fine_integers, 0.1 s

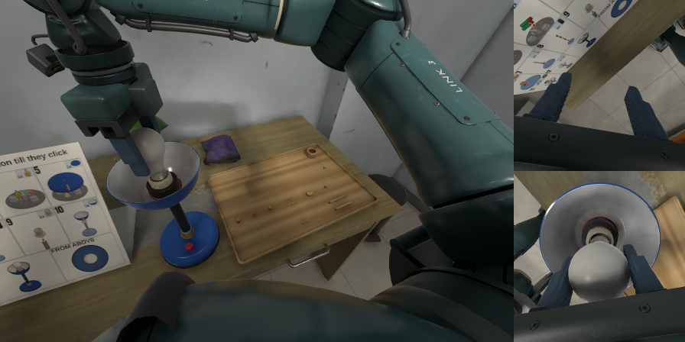R 395 41 296, 0 0 -100, 93 -38 0, 55. L 381 360 300, 1 0 -100, -85 -52 -1, 64. Base. Head -22 45. Camera 105 -30 501, 66 -26 -71, -37 -93 0
39487,4100,29642,26091,17489,-7,5516,38075,36048,30042,-27318,15381,-155,6384,0,0,0,-3798,7840

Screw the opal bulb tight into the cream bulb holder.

39486,4099,28842,26105,17466,7,4991,38073,36051,30040,-27317,15381,-154,6384,7,-6,0,-3795,7840
